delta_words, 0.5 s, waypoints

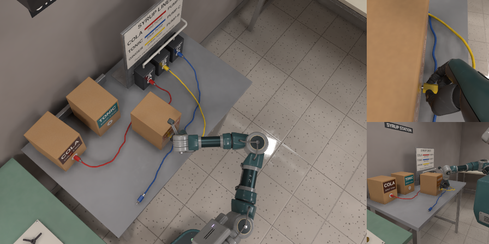R 83 1599 616, -52 84 12, 72 37 59, 0, tips 11 50 117, 14 74 125, 6 45 62, -10 43 56, -22 42 51. Base. Camera 1665, 8 91 40, 100 -9 0

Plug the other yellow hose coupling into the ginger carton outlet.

R left 12 up 3 away 1 tipaway 1 ccw 1 tipleft 1t510525484i512443469m500500500r500500500l501500500 B500500500
